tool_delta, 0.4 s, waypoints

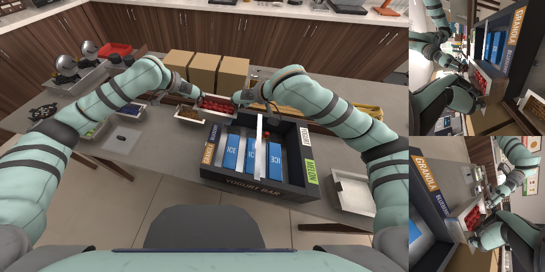R 128 359 377, 14 87 48, -96 -1 29, 0, tips 14 33 104, 18 43 106, 6 44 105. L -30 359 425, 19 77 61, -95 0 30, 0, tips 12 -34 104, 19 -45 106, 4 -45 105. Base. Head 0 50. Camera 606, 0 83 56, 100 0 0

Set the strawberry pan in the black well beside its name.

R471424538499499499500t505530482i497476487m498488493 L480426539497499498500t503470483i496519490m500514492 B500500500 E500500
